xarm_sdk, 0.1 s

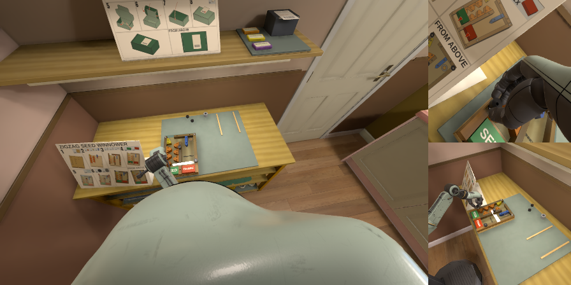R 553 144 88, 3 -5 -100, 99 14 2, 16, tips 19 36 149, 30 72 149, 8 70 150, -13 52 68. Base. Head -20 57. Camera 96 -24 876, 52 -19 -84, -34 -94 0
arm.set_servo_cartesian([553.3, 144.4, 88.0, 178.7, 3.3, 98.1])
arm.set_gripper_position(121)
arm.move_thumb(19.5, 35.5, 148.6)
arm.move_index(30.4, 71.9, 149.2)
arm.move_middle(8.3, 70.0, 150.2)
arm.move_ring(-13.3, 52.1, 67.5)
base.move(0.0, 0.0, 0.0)
head.move(-20.1, 56.7)

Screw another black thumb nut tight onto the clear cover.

arm.set_servo_cartesian([553.3, 144.4, 81.9, 178.6, 3.3, 98.1])
arm.set_gripper_position(8)
arm.move_thumb(19.0, 44.7, 146.6)
arm.move_index(29.7, 69.5, 148.4)
arm.move_middle(7.8, 63.2, 147.1)
arm.move_ring(-13.3, 52.2, 67.6)
